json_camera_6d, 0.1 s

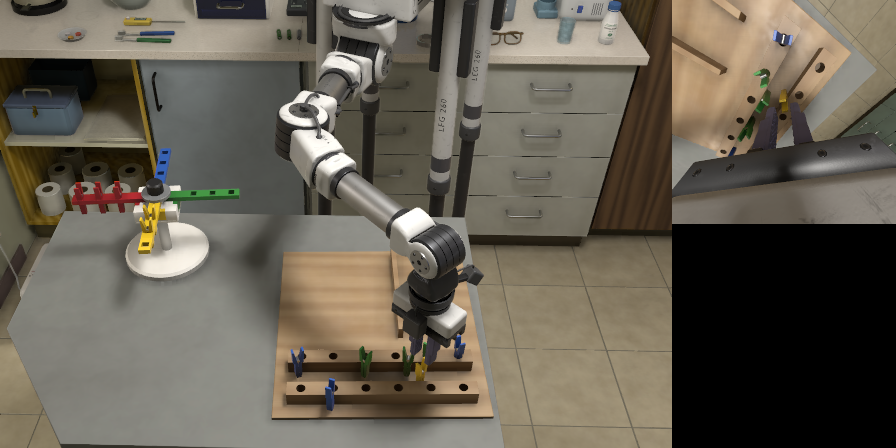R 144 210 1191, 0 76 65, 72 45 -52, 19. Base. Camera 1030, 0 -76 -64
{"arm": {"position": [0.144, 0.210, 1.191], "rotation": [0.693, -0.468, 0.548, 0.721, 0.453, -0.524], "gripper": 0.019}, "base": [0.000, 0.000, 0.000]}

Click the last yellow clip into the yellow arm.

{"arm": {"position": [0.144, 0.213, 1.193], "rotation": [0.697, -0.465, 0.546, 0.717, 0.456, -0.527], "gripper": 0.019}, "base": [0.000, 0.000, 0.000]}
